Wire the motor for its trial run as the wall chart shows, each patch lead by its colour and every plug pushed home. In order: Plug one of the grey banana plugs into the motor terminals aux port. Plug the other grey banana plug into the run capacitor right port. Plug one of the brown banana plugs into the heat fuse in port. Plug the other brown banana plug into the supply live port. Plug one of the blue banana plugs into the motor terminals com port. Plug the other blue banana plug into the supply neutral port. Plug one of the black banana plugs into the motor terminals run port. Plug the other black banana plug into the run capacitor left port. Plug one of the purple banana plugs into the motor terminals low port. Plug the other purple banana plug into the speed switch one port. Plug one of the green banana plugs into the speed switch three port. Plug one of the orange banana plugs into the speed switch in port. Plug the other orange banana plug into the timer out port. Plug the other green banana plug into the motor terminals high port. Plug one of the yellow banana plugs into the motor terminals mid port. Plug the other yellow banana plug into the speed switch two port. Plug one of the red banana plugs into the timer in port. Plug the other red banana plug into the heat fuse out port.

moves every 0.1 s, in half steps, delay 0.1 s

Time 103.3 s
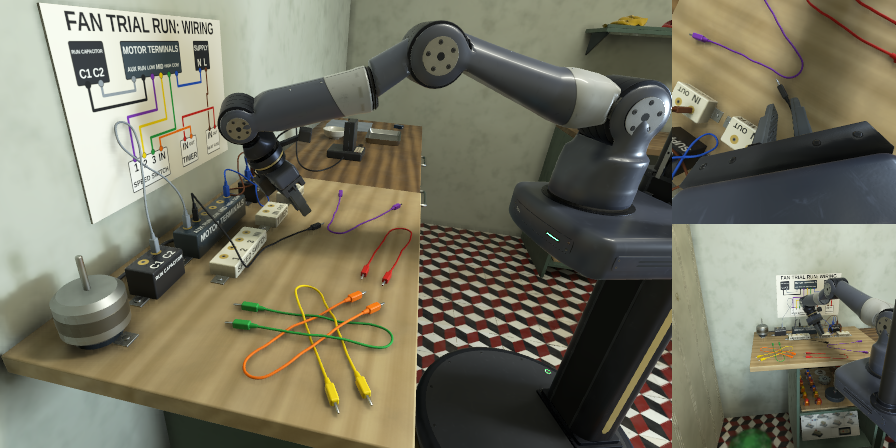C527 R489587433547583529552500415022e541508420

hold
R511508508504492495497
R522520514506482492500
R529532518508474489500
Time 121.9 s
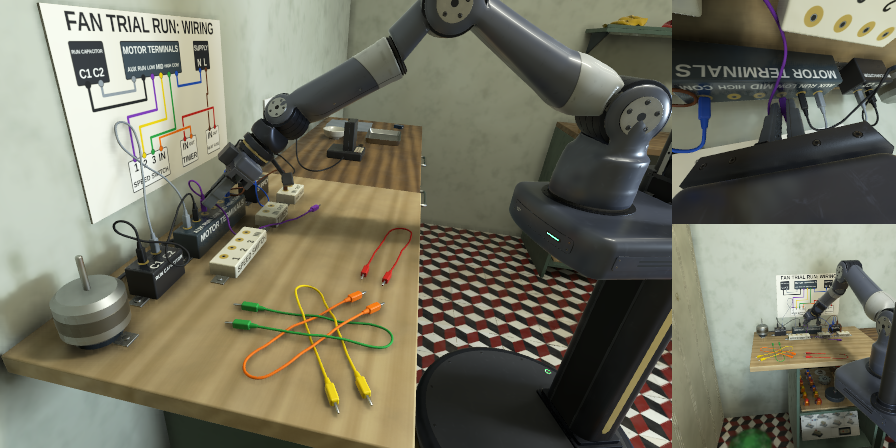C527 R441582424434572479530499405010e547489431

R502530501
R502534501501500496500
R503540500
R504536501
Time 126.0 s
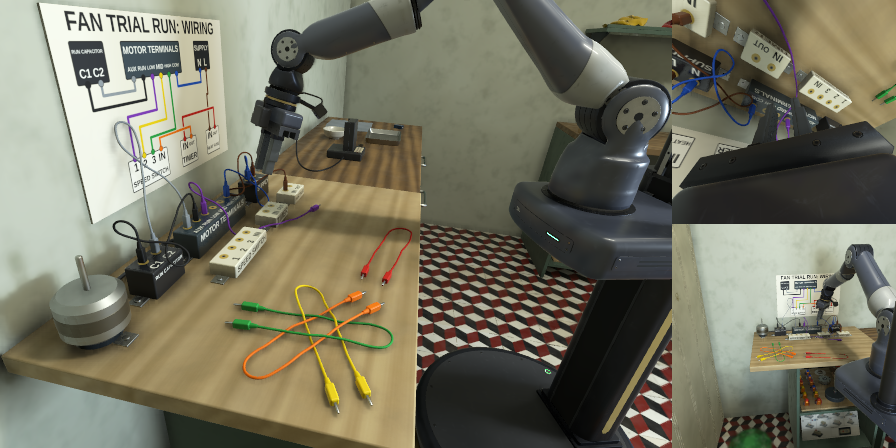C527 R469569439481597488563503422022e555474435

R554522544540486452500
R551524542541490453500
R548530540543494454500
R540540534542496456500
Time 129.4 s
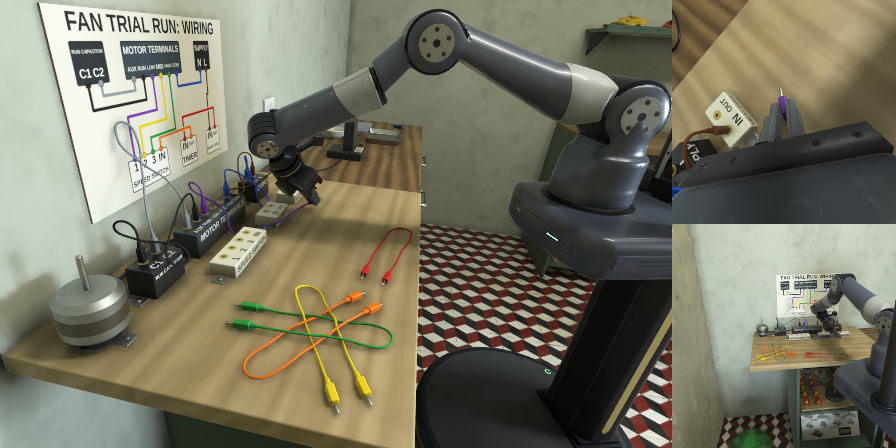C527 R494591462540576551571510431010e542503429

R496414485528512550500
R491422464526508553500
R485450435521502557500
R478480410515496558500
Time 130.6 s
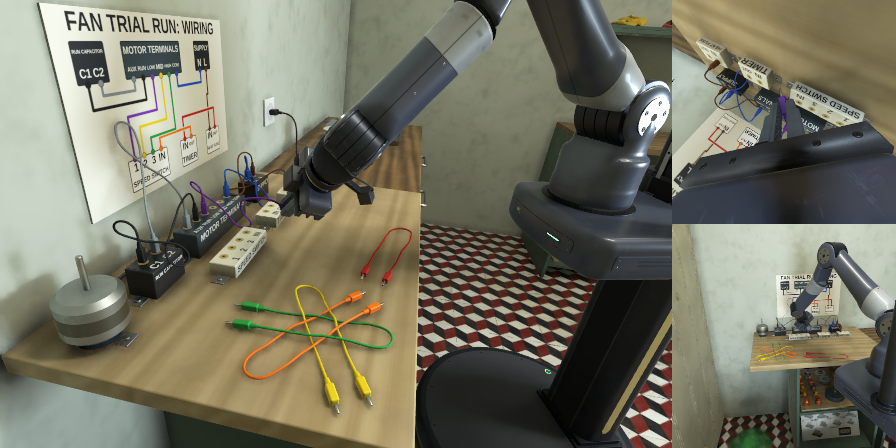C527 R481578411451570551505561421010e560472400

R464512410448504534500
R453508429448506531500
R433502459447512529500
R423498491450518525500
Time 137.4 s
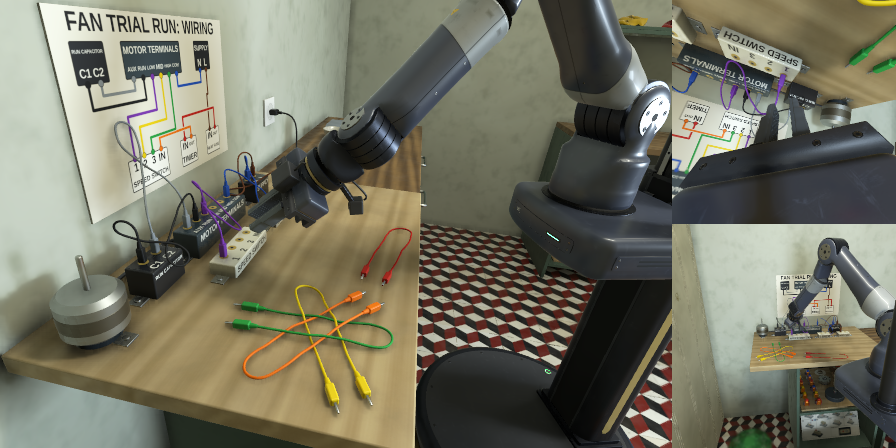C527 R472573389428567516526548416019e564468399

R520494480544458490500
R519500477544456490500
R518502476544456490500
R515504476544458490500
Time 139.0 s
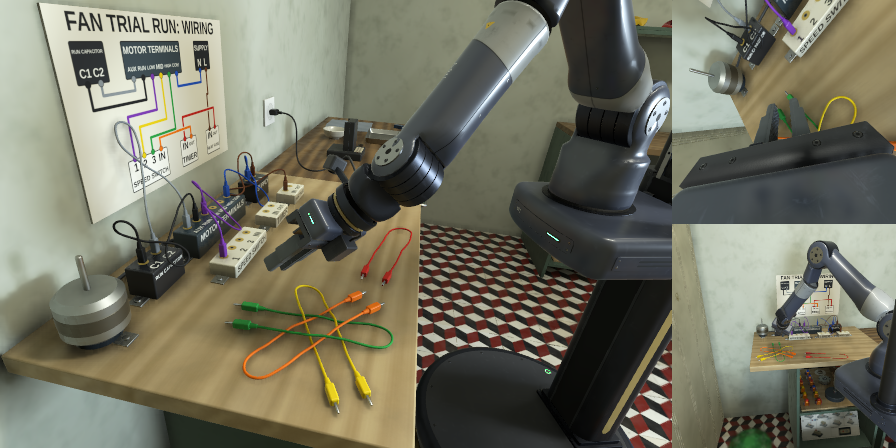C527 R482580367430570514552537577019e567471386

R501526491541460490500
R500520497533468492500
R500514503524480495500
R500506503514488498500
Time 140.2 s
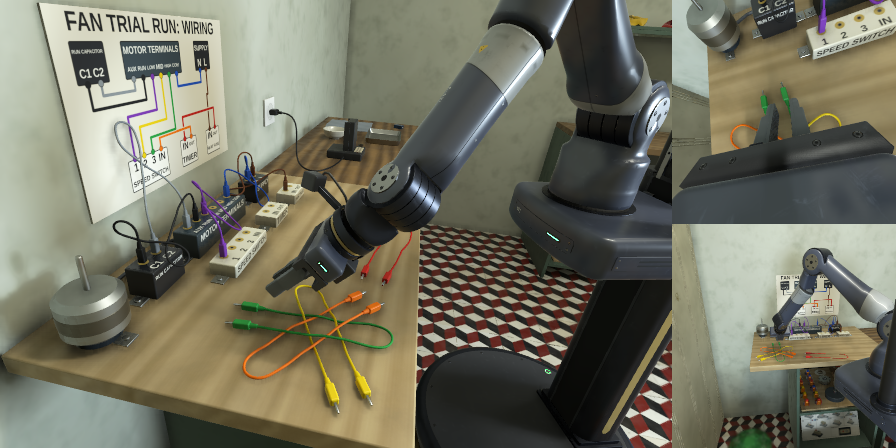C527 R483586365431571516523499597019e565477383

R486508505500498497500
R474518508497494493500
R463530510497492490500
R462538512498494489500
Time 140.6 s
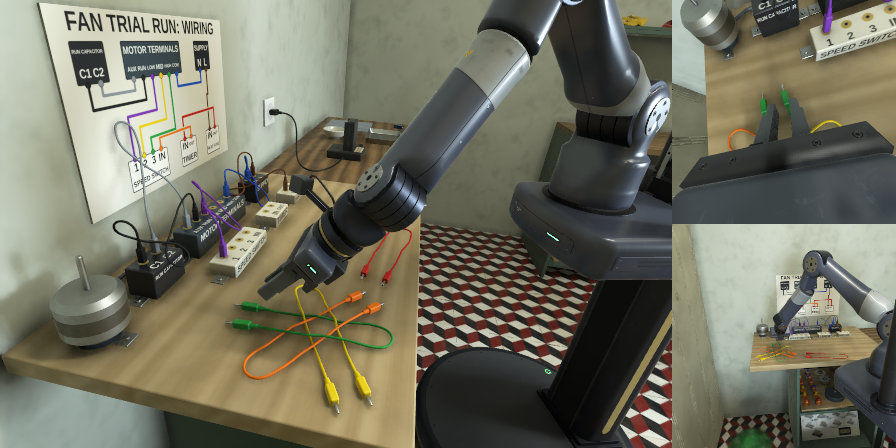C527 R478590366434573514520500598019e563479384

R473536507499496492500
R488530503
R499518502
R502508501
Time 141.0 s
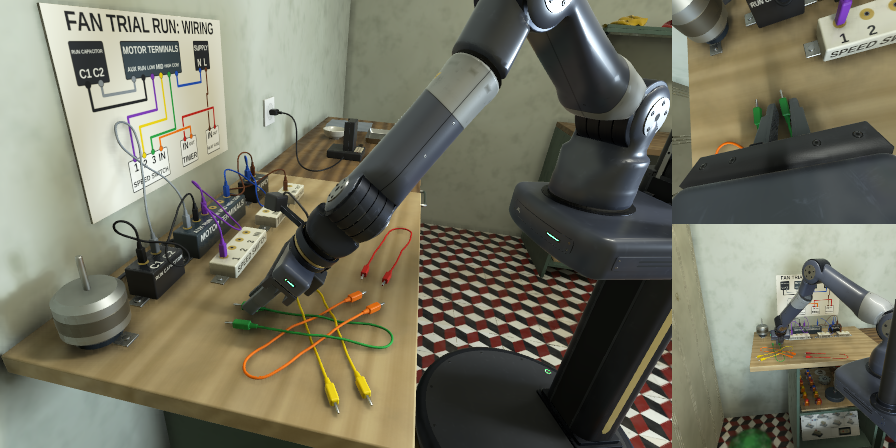C527 R473597367437577512518499598019e557486385

R502504501
hold
hold
R500500503500500500481
hold
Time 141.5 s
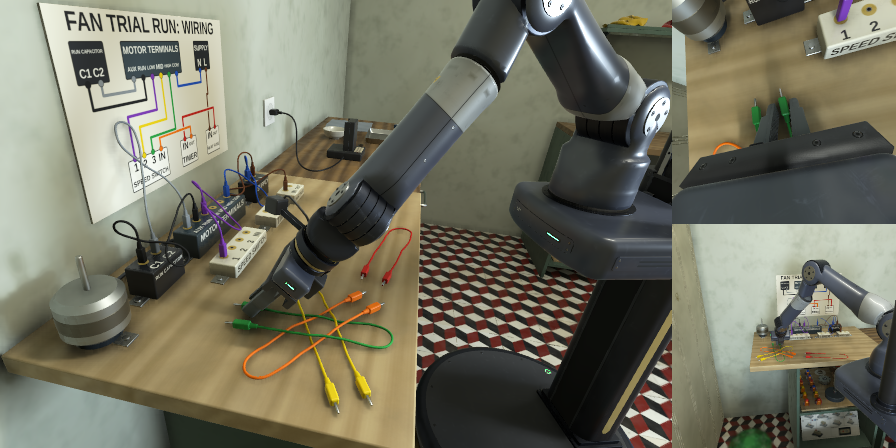C527 R473598367437577512518499598019e557487385

R502500504
hold
hold
hold
R502478504494506501500
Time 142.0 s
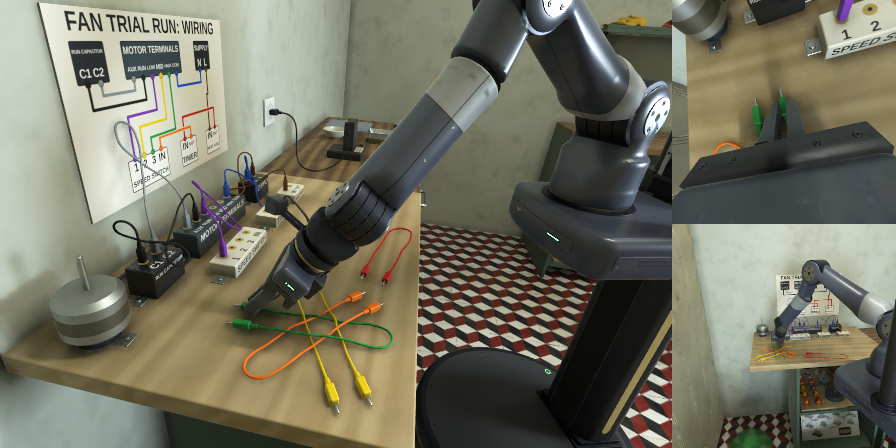C527 R473598367437577512518500598010e557487385

R502458504486512499500
R503444502474524496500
R503444502461534492500
R500444503457538491500
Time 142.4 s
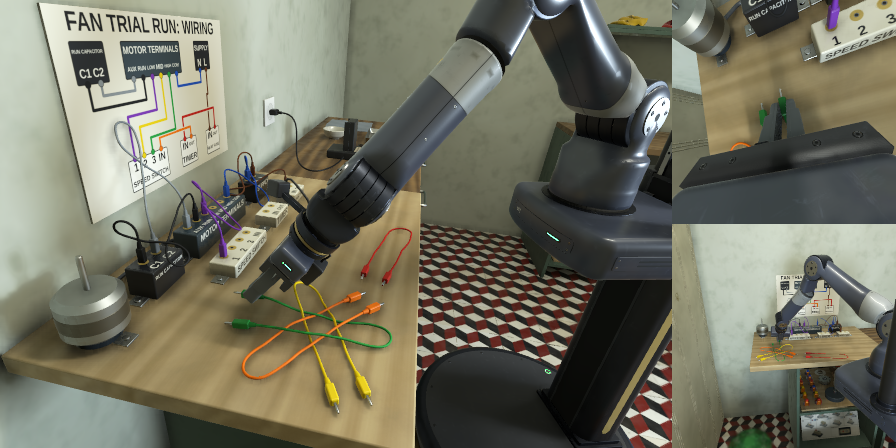C527 R474591367439578509527510596010e559482387

R501444506455538490500
R503446510455538490500
R504450518455538490500
R507456527457538488500
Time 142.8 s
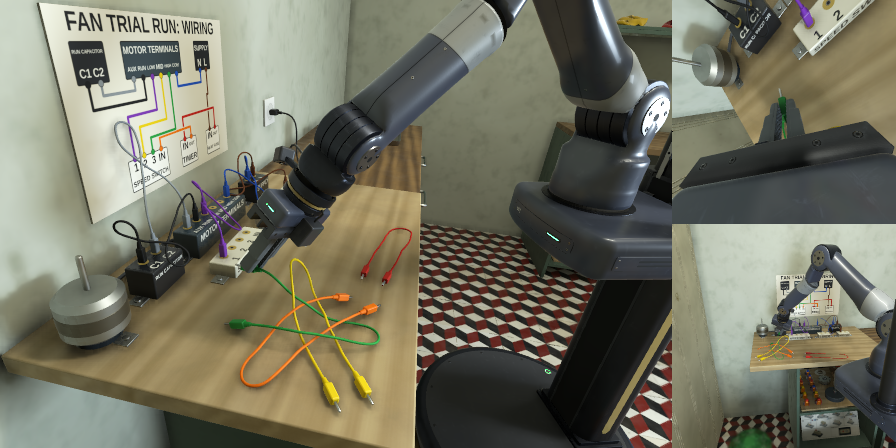C527 R474580368445584499554536576010e562473394

R509462536457540488500
R508472543457542488500
R508480547458542487500
R508486547458542487500
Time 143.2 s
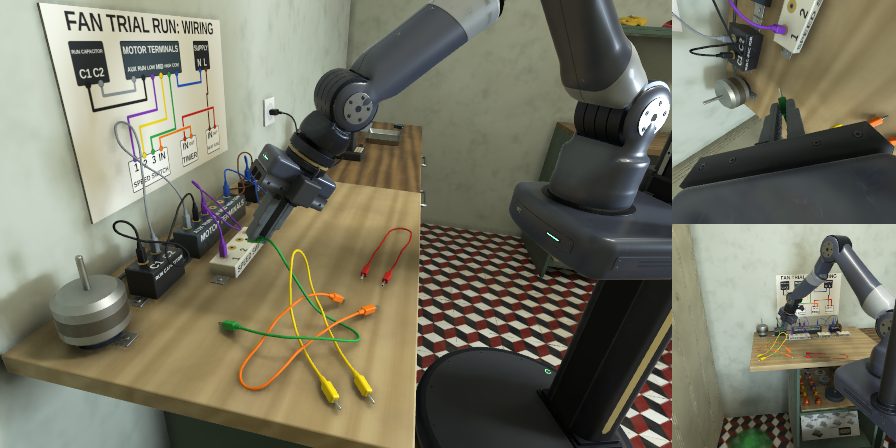C527 R475572374450586488573549547010e565466403

R506488549458542487500
R508490550459542488500
R508490550461544489500
R508490547463544490500
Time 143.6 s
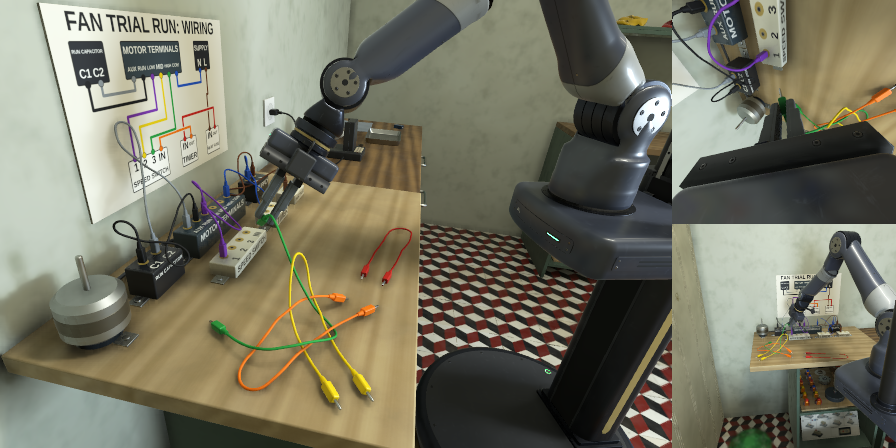C527 R477569385452584475587549499010e565462412

R508490547461544492500
R505492551461546492500
R498494550461546492500
R490500547462546495500
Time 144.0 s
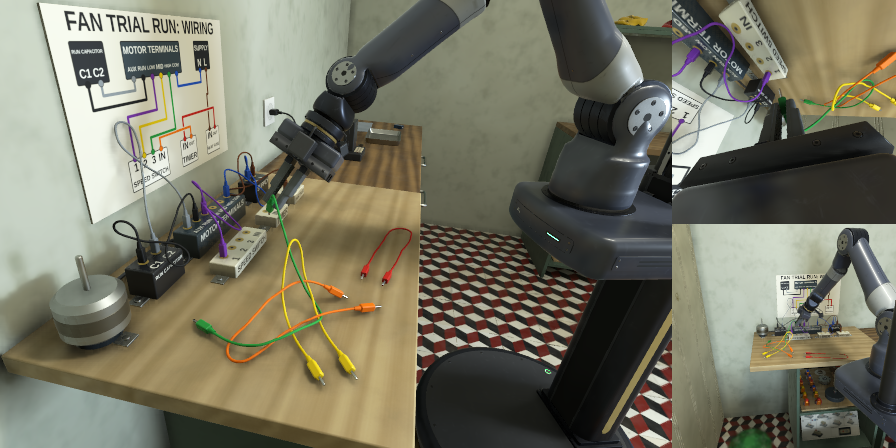C527 R478568396448579469582537457010e567460419

R481506543464546496500
R469514537462546497500
R460522528462546497500
R450532521466542500500
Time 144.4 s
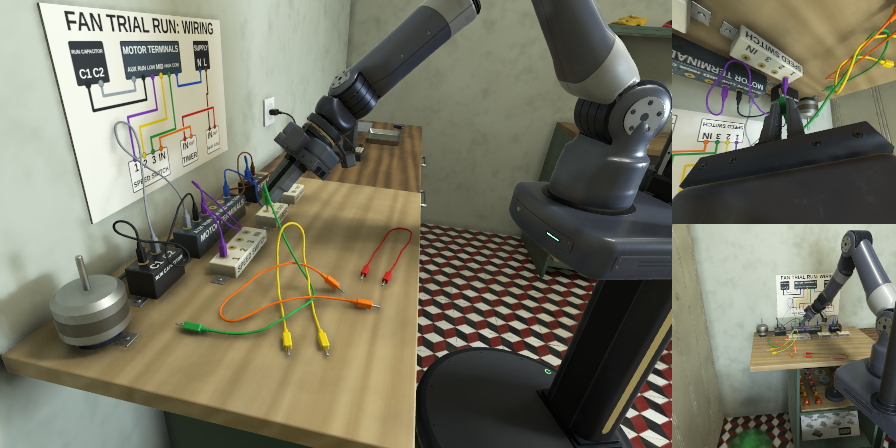C527 R473569405439572467562517423010e564463424

R447538516472534502500
R453544513483520500500
R469544509
R486532505500502500500
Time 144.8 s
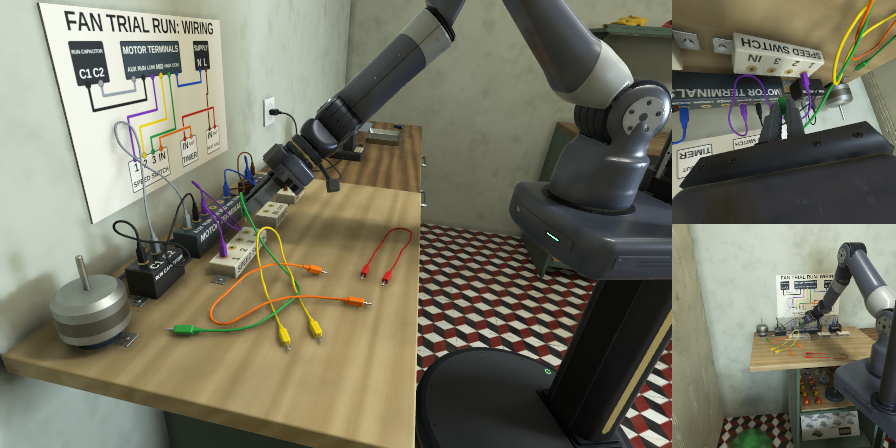C527 R462578409431565469541500409010e555473426

R497516500
R503506500500500500500
hold
hold
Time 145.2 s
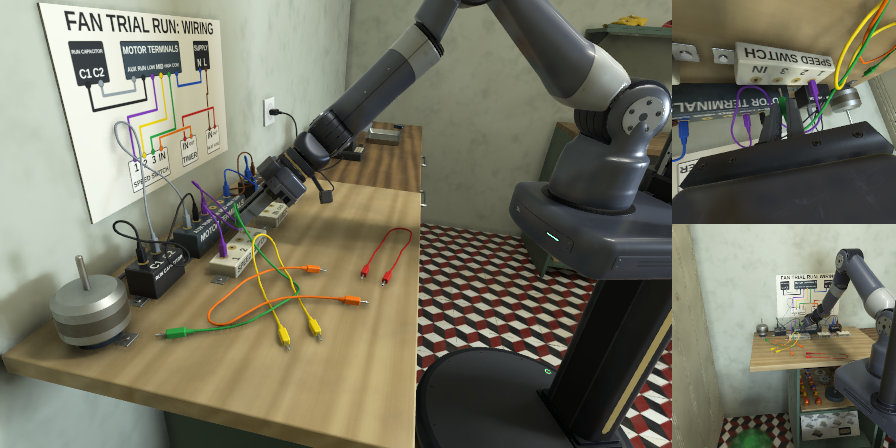C527 R460583409431566469540500409010e553477426

R502498501
hold
hold
R500506500
R500514500498500499500
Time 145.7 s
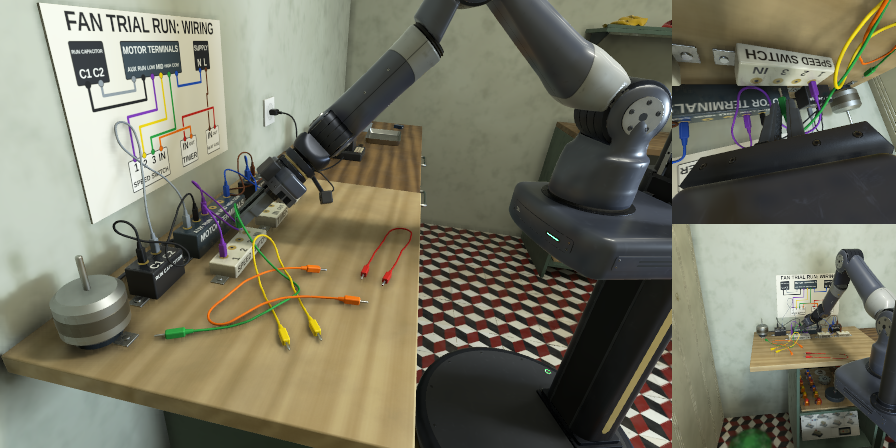C527 R460583409431566469540500409010e552478426

R500514500
R502510501
R503512500
R503514500
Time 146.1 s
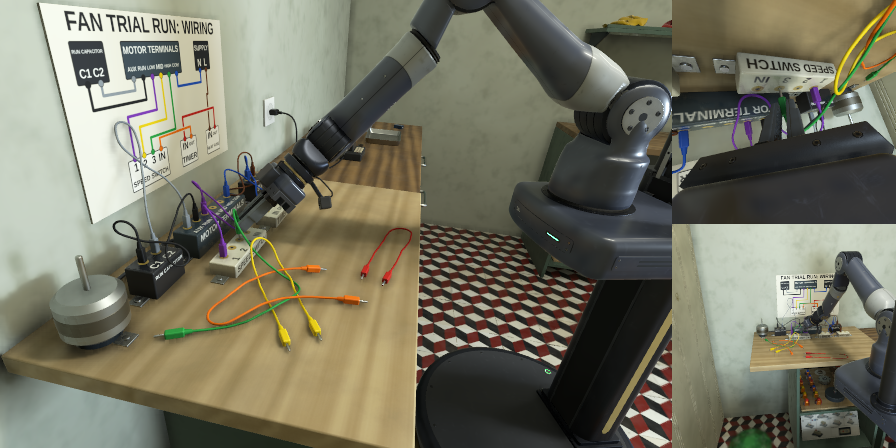C527 R460586409431566469540499409010e551480426

R503512500
R504506501501500498500
hold
hold
R504512501
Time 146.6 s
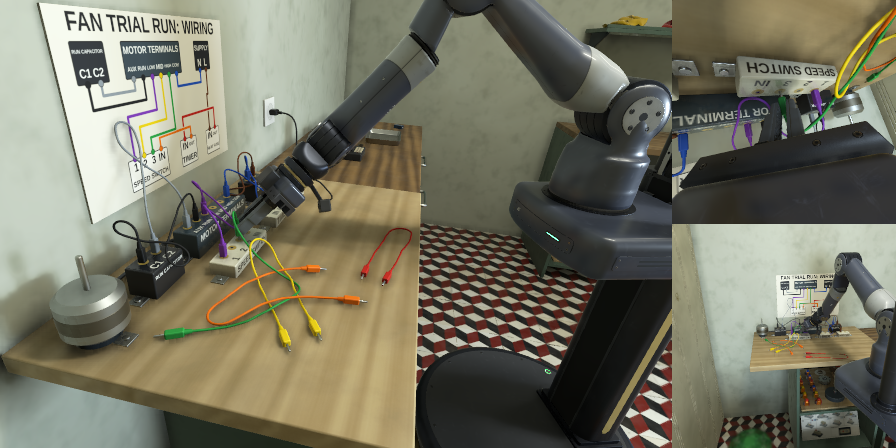C527 R460587409431565469540499409010e550481426

R504520501
R504524501
R504526501
R504532501
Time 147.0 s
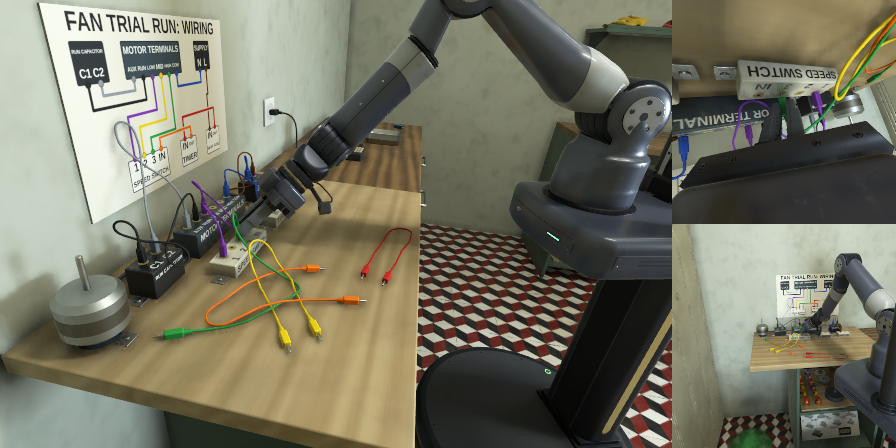C527 R460588409430565469540499409010e550482426

R503536500
R503536500
hold
R503520500
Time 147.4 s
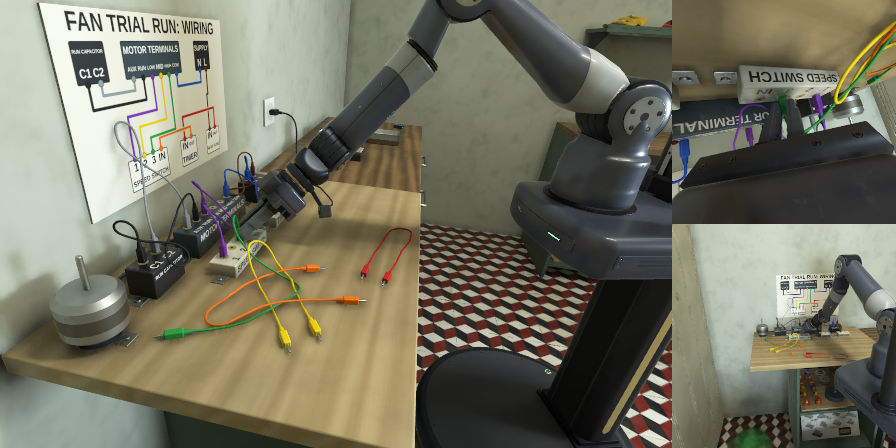C527 R460590409430564468541499409010e549483427

R503512500
R503502500
R503494500
R503492500
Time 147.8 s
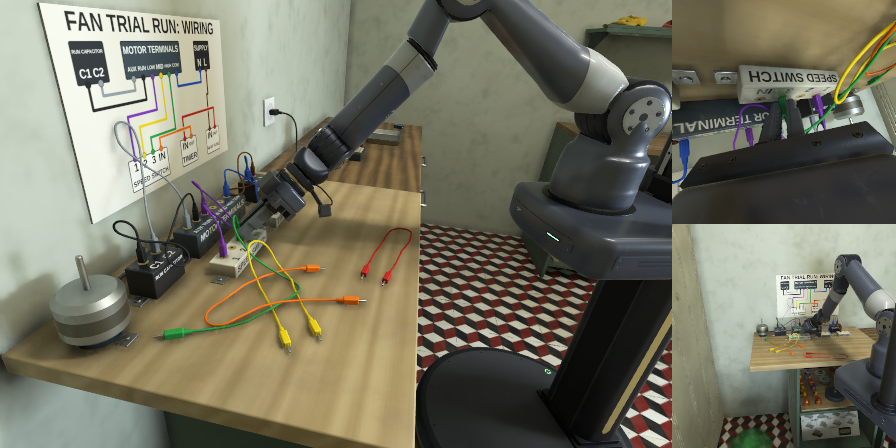C527 R460590409431565469540499409010e550483426

hold
hold
R502498501
hold
hold
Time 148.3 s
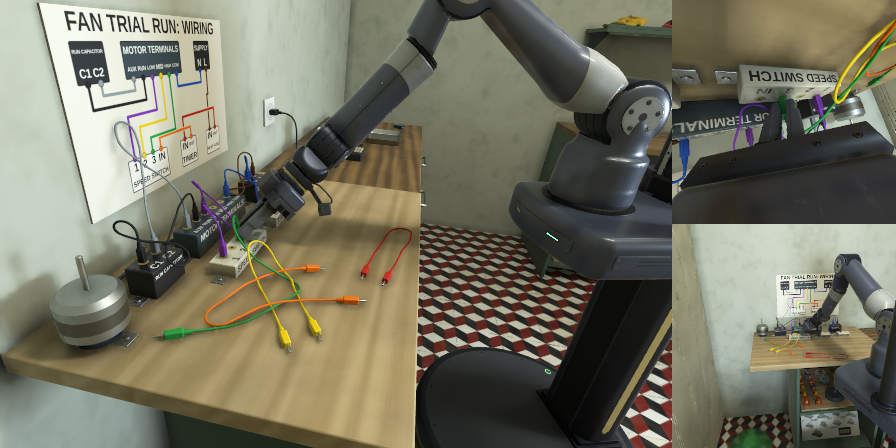C527 R460590409431566469540499409010e550482426

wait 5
R502498501500500500510
R502498501500500500509
hold
hold
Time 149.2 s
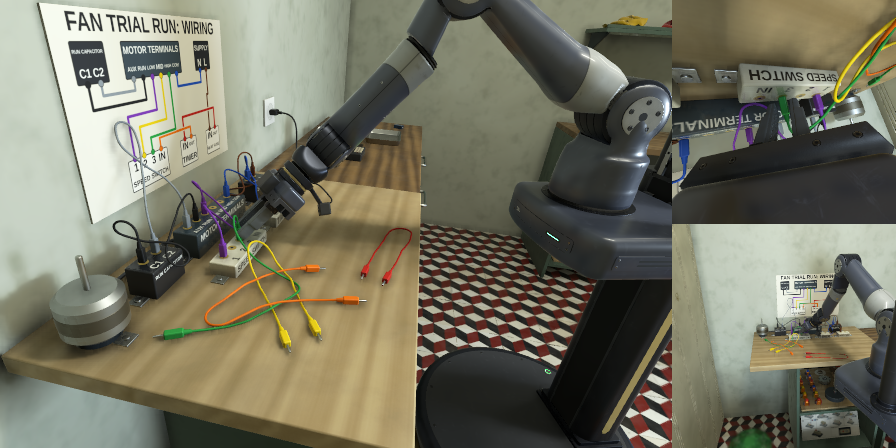C527 R460589409431566469540499409019e550482426

R503500500
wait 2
R505494504
R519472508500502500500
R534446515498502499500
R546432518488496496500
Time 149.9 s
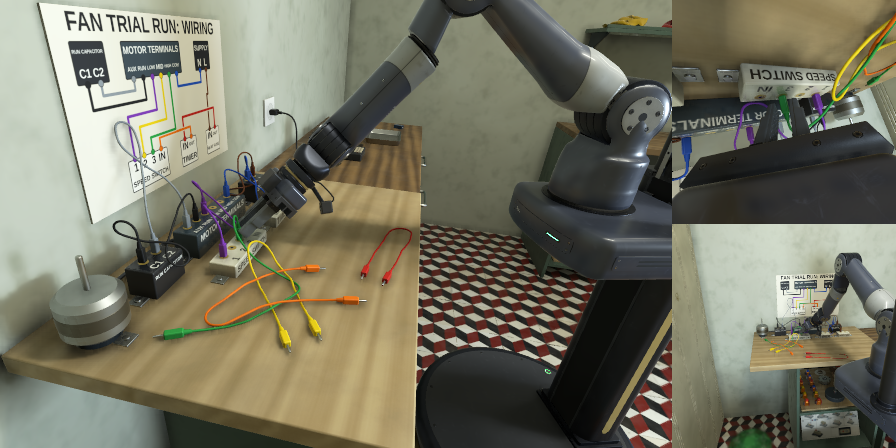C527 R461587410431566469540499408019e551480427

R552432517474488491500
R553442506468478482500
R553454489468468472503
R549476469476460461500
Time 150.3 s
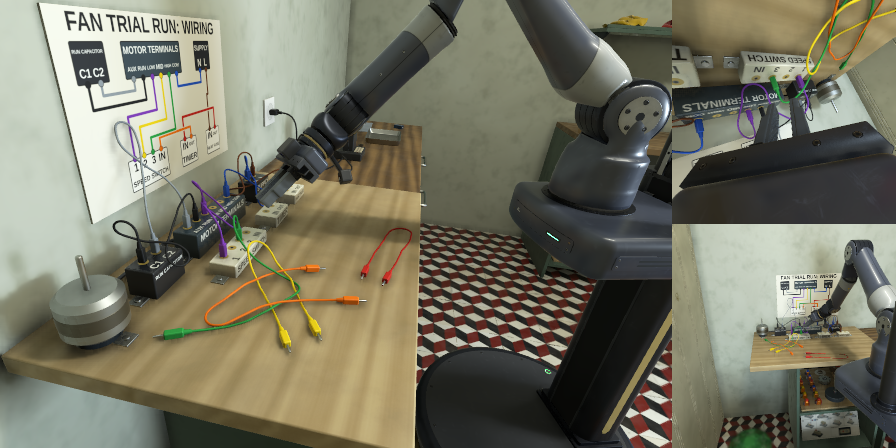C527 R472573412439564454547482413019e559469433

R543494457488458455500
R537510453504458451500
R530516452518462451500
R526518454528468454500
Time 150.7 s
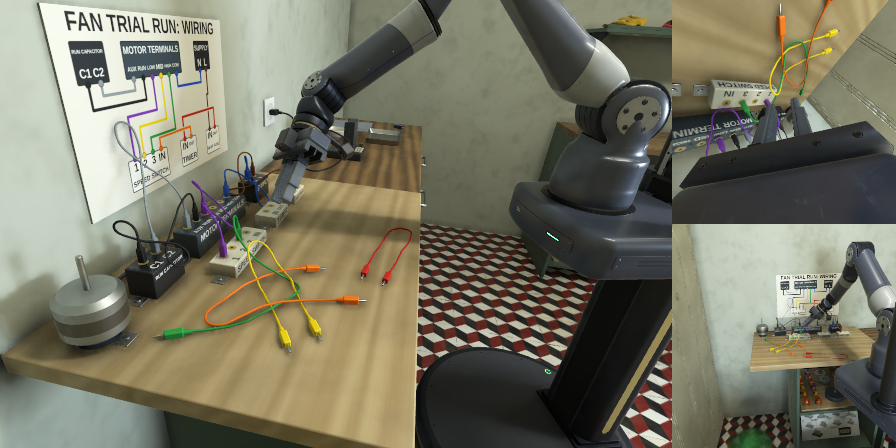C527 R481571404478573435560457432022e557472434

R524518460538474458500
R522522466545478461500
R519524470552484466500
R518528476554492473500
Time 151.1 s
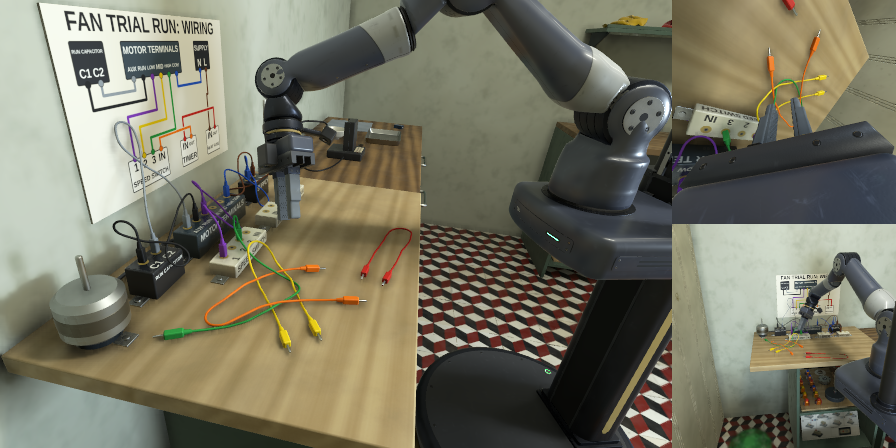C527 R486575395517588456559455433022e550482423

R514532481558496478500
R510534490560502482500
R508534496559506486500
R507526500546508494500
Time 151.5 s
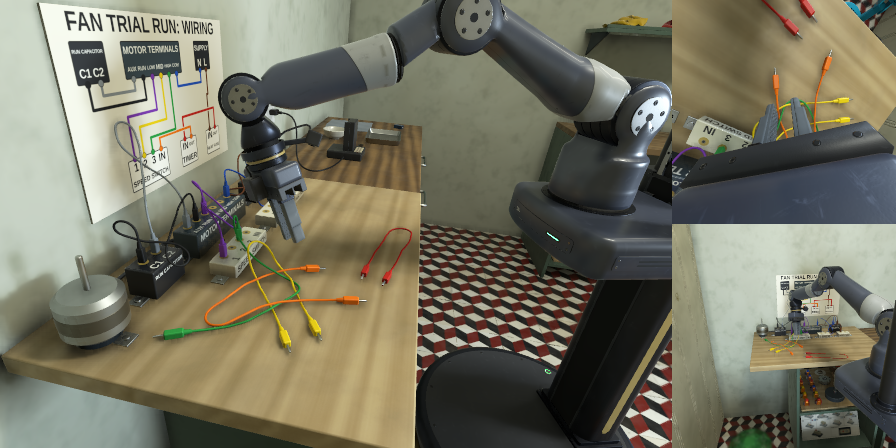C527 R488582391535593497555477419022e545497408

R506518502533506499500
R502510504520504500500
R500506503510502500500
hold
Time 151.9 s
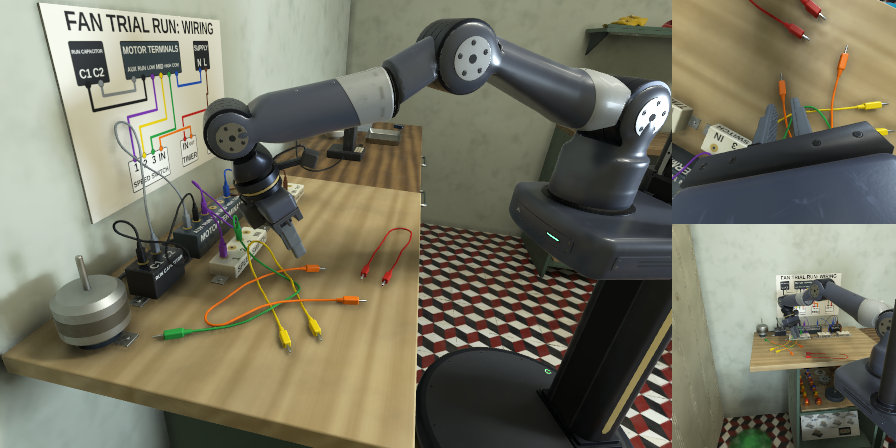C527 R489587391539590521550498414022e544508400

hold
hold
R514506508504498495500
R525516513505496489500
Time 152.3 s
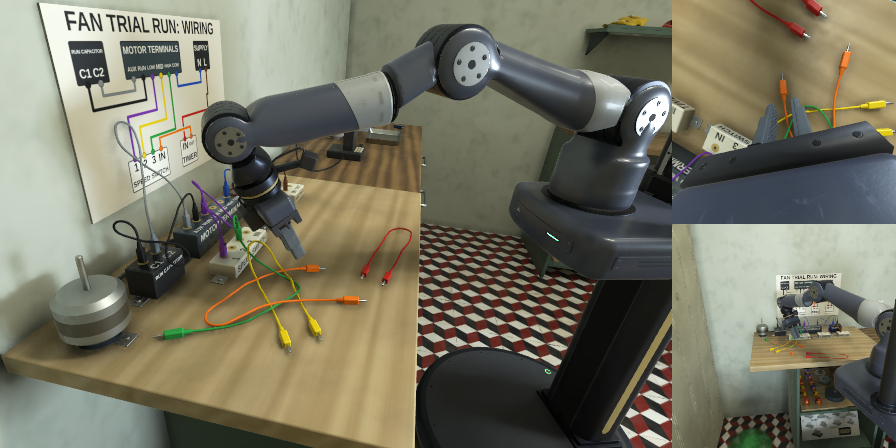C527 R489587391539589522550499413022e544509400

R532530518507494487500
R533536519508494486500
R525534513507496490500
R511526505502498497500
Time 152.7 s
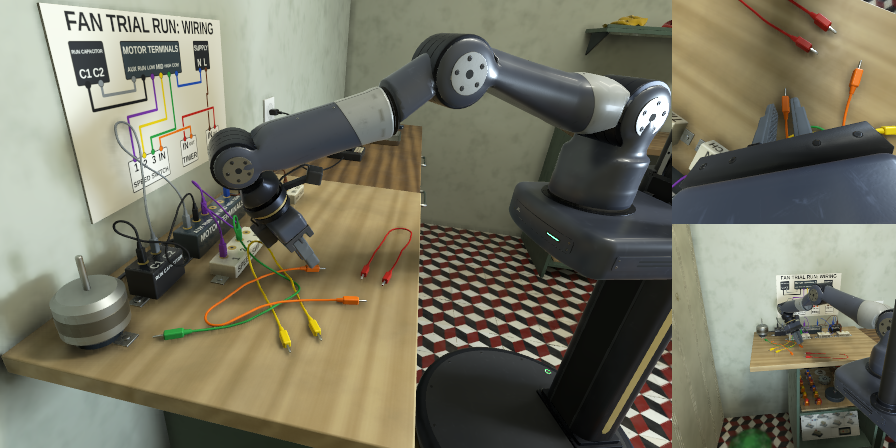C527 R495594395547584529553499415022e543512400

R503514502
R502506501
hold
R502500501
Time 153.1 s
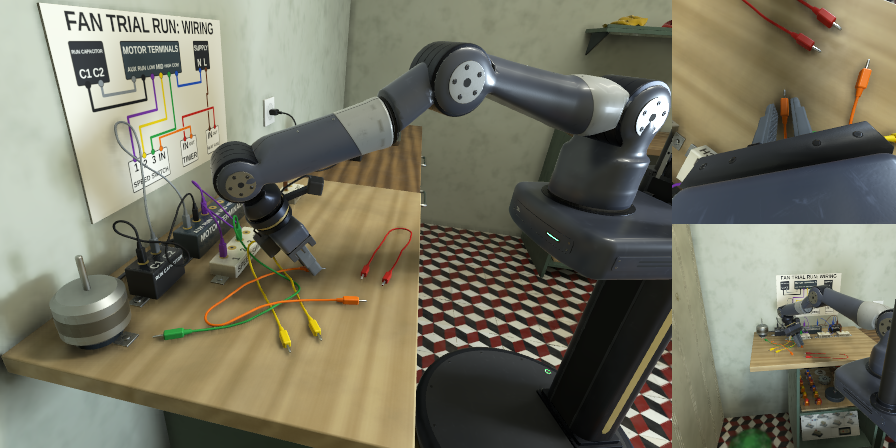C527 R496597395547583529554499416022e543515399

R502498501500500500488
hold
R502498501
R502500501499500502497
hold
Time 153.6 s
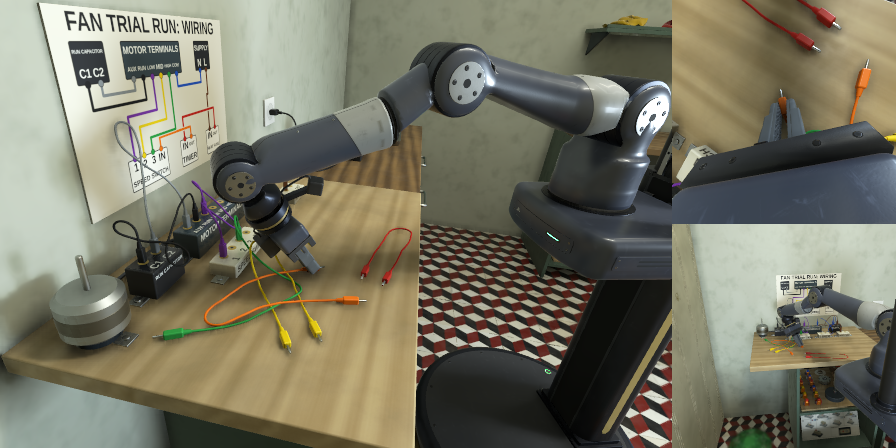C527 R496597395547583529554499416011e543515399

R500504503500500500500
R502510501
hold
R503508502500500500495
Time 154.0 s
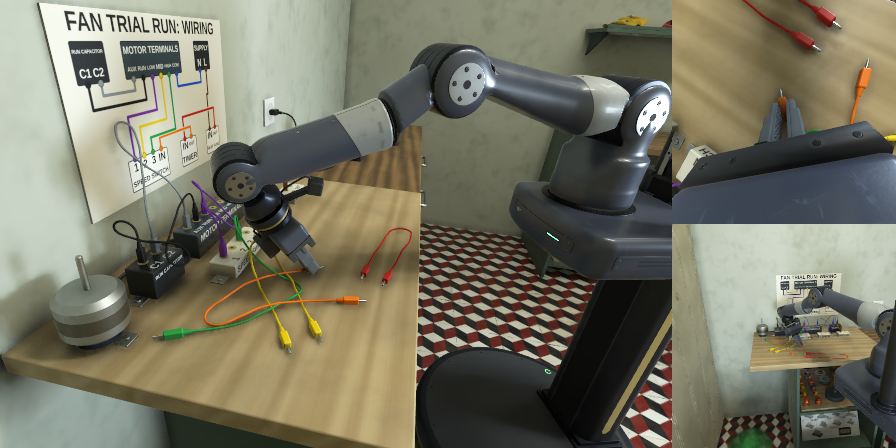C527 R496597395547583529554499416010e543516399

hold
hold
R503506502499500502500
hold
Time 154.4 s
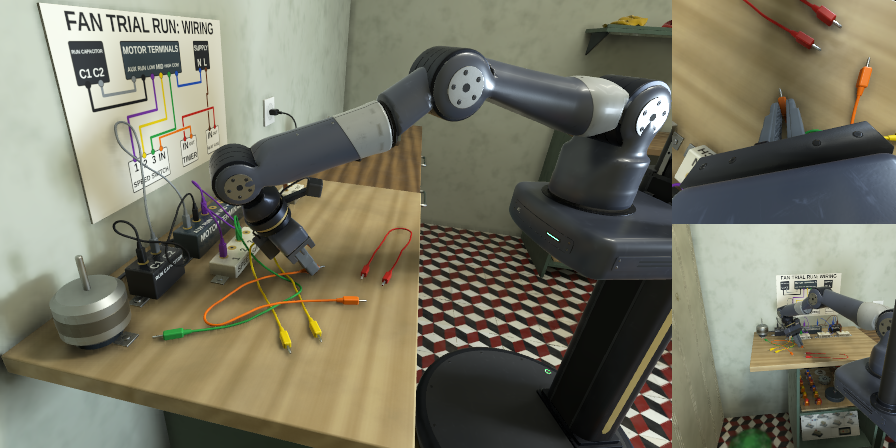C527 R496598395547583529554499416010e543516399

hold
R503490502504500505500
R502474504512502511500
R500464503526504522500
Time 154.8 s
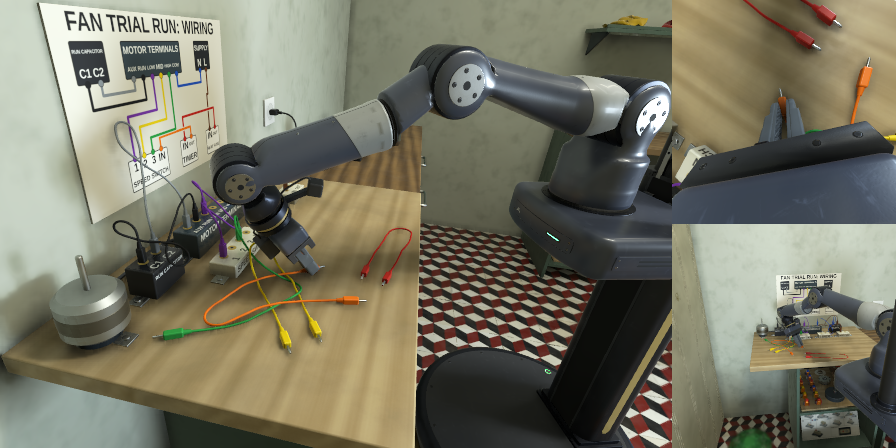C527 R496597395546583530554501416010e543514399

R499468504538504530500
R499468504543502536500
R498470506542502540500
R496470509540500546500
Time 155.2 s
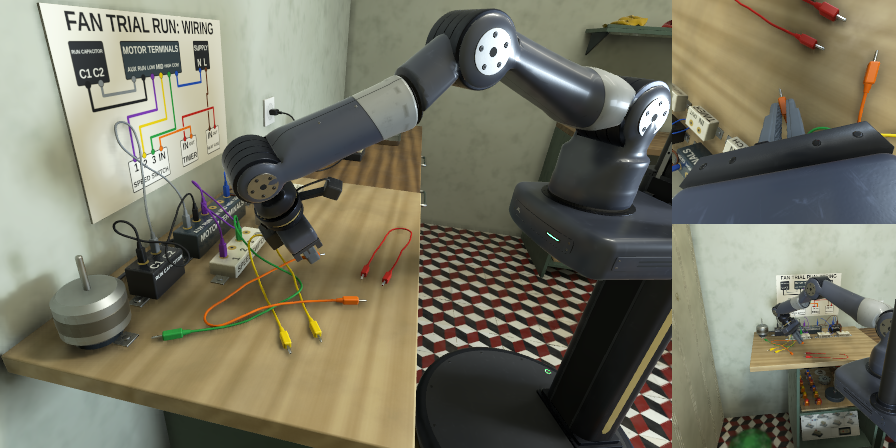C527 R496591396531581550548532419010e547503393

R493470510536496549500
R492468511531492552500
R491468513527488552500
R490468517521486552500
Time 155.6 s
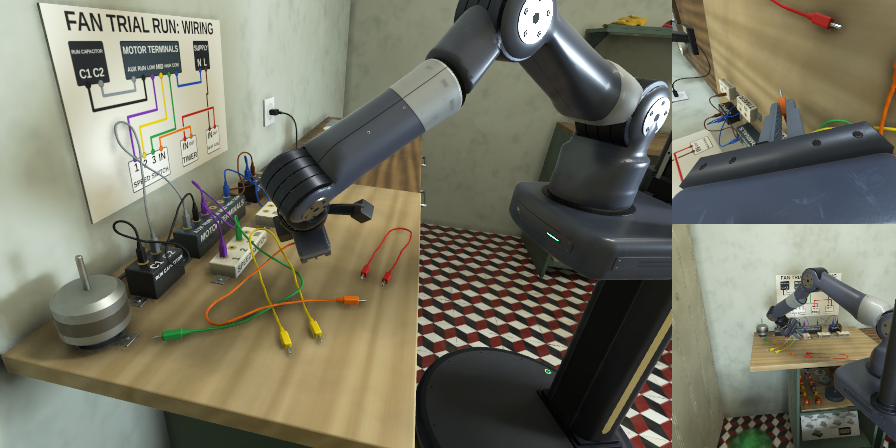C527 R494584398501569572531569434010e554493386

R487470518513484554500
R484470523505480555500
R481470526499478556500
R479472529490476552500
